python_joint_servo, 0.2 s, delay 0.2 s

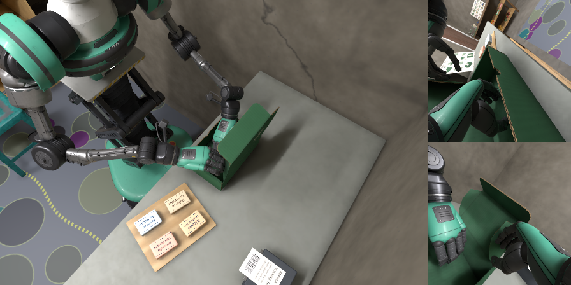R joints 18 26 -27 110 32 -38 -1, 544 -50 942, 46 31 -83, 69 47 55, 25, tips 15 27 125, 22 68 125, 4 65 125, -13 67 121, -28 68 109. L joints 21 16 -21 92 50 -68 -75, 510 71 817, 39 -2 -92, -5 100 -4, 46, tips 13 -20 123, 19 -82 125, 4 -80 125, -12 -81 121, -27 -83 109. Torso joints 299. Base. Camera 754 -345 1755, -28 38 -88, 80 61 1
right.servo_j([0.312, 0.447, -0.463, 1.913, 0.555, -0.664, -0.016])
right.gripper.move(0.025)
right.move_thumb(0.015, 0.027, 0.125)
right.move_index(0.022, 0.068, 0.125)
right.move_middle(0.004, 0.065, 0.125)
right.move_ring(-0.013, 0.067, 0.121)
right.move_little(-0.028, 0.068, 0.109)
left.servo_j([0.363, 0.276, -0.373, 1.608, 0.867, -1.180, -1.317])
left.gripper.move(0.046)
left.move_thumb(0.013, -0.020, 0.123)
left.move_index(0.019, -0.082, 0.125)
left.move_middle(0.004, -0.080, 0.125)
left.move_ring(-0.012, -0.081, 0.121)
left.move_little(-0.027, -0.083, 0.109)
torso.move(0.299)
base.move(0.000, 0.000, 0.000)

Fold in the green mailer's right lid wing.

right.servo_j([0.306, 0.550, -0.479, 1.963, 0.669, -0.665, -0.074])
right.gripper.move(0.032)
right.move_thumb(0.015, 0.024, 0.125)
right.move_index(0.021, 0.072, 0.125)
right.move_middle(0.004, 0.074, 0.125)
right.move_ring(-0.013, 0.071, 0.122)
right.move_little(-0.028, 0.073, 0.109)
left.servo_j([0.370, 0.273, -0.384, 1.567, 0.850, -1.172, -1.327])
left.gripper.move(0.051)
left.move_thumb(0.015, -0.015, 0.124)
left.move_index(0.021, -0.082, 0.125)
